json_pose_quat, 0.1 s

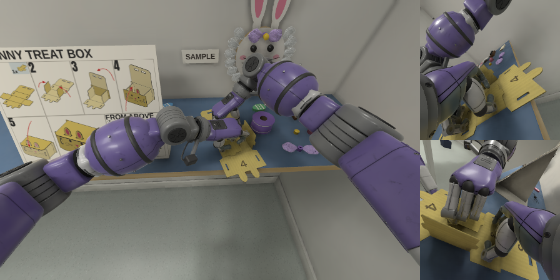R 568 -43 -2, -12 -6 -99, -28 96 -2, 29, tips 16 16 107, 16 78 107, 6 43 74, -10 40 66. L 498 -70 10, 22 -33 -92, -29 88 -38, 8, tips 17 -30 106, 18 -64 108, 6 -43 74, -10 -40 66. Base. Head 1 49. Camera 179 2 398, 66 1 -75, 2 -100 0
{"right": {"position": [0.568, -0.043, -0.002], "rotation": [0.066, 0.140, -0.988, 0.019], "gripper": 0.029, "thumb": [0.016, 0.016, 0.107], "index": [0.016, 0.078, 0.107], "middle": [0.006, 0.043, 0.074], "ring": [-0.010, 0.040, 0.066]}, "left": {"position": [0.498, -0.070, 0.010], "rotation": [0.083, -0.167, 0.965, -0.184], "gripper": 0.008, "thumb": [0.017, -0.030, 0.106], "index": [0.018, -0.064, 0.108], "middle": [0.006, -0.043, 0.074], "ring": [-0.010, -0.040, 0.066]}, "base": [0.000, 0.000, 0.000], "head": [0.020, 0.850]}

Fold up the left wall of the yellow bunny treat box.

{"right": {"position": [0.568, -0.043, -0.007], "rotation": [0.068, 0.139, -0.988, 0.020], "gripper": 0.032, "thumb": [0.018, 0.015, 0.108], "index": [0.015, 0.082, 0.109], "ring": [-0.010, 0.041, 0.067]}, "left": {"position": [0.499, -0.071, 0.008], "rotation": [0.083, -0.167, 0.965, -0.187], "gripper": 0.007, "thumb": [0.018, -0.031, 0.106], "index": [0.017, -0.063, 0.108], "middle": [0.007, -0.043, 0.074], "ring": [-0.010, -0.040, 0.067]}}
